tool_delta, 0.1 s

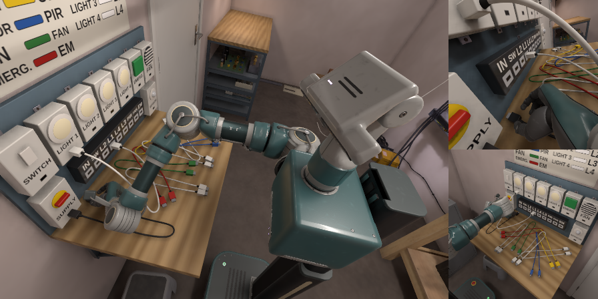R -338 690 391, -77 63 9, 12 0 99, 14, tips 15 27 124, 15 68 125, 6 43 74, -10 40 66, -22 39 60. Base. Camera 738, 11 71 70, 99 -15 0

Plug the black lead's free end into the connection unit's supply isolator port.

R497501519499502501499t500500500i500500500m500500500r500500500l500500500 B500500500
